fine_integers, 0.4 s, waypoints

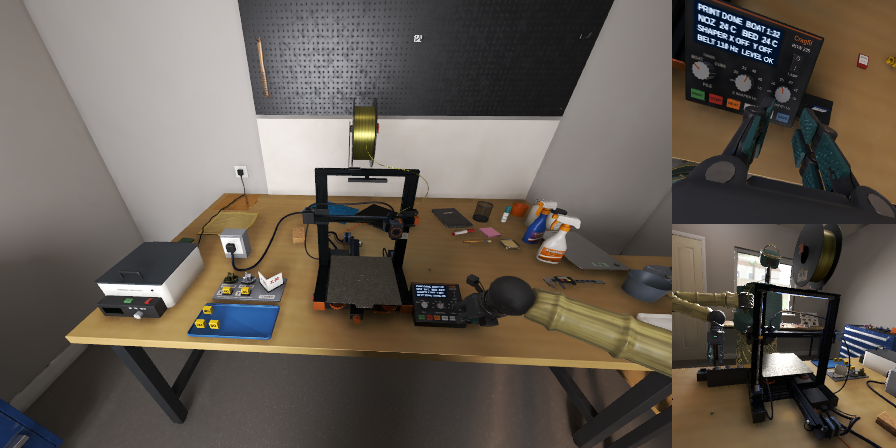R 469 -572 76, 44 -18 -88, -37 -93 0, 35. Base. Camera 135 -30 700, 81 -28 -52, -32 -95 0
46914,-57221,7629,29015,-5579,7323,3527,0,0,0

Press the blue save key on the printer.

45759,-57440,5601,29022,-5583,7321,827,-8,0,-3
